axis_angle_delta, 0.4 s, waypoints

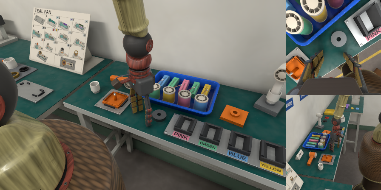R 424 -41 24, 1 0 -100, -58 -81 0, 76. Camera -23 -287 515, 69 37 -62, 44 -89 -4

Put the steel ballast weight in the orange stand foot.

position: 0.3 -0.5 2.1; rotation: 0.03 0.04 1.00 7.2
